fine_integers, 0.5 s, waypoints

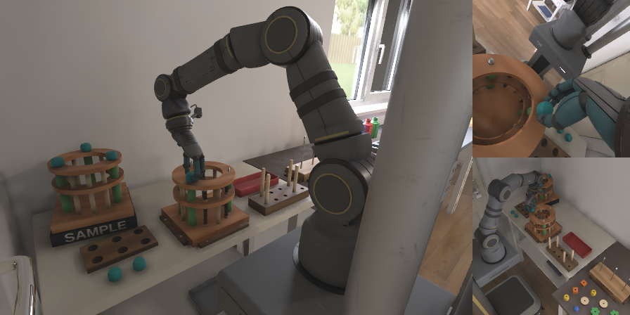R 415 97 172, 21 0 -98, -98 1 -21, 21, tips 12 22 104, 20 55 105, 5 56 105. Base. Camera -122 392 442, 73 -60 -34, -62 -78 3
41495,9706,17218,-21028,21202,-2276,2122,1196,2166,10416,1994,5531,10484,545,5564,10515,0,0,0

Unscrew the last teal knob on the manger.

41531,9675,17198,-16962,24905,-2682,2842,1185,1835,10423,1976,5951,10488,543,5924,10579,38,8,1
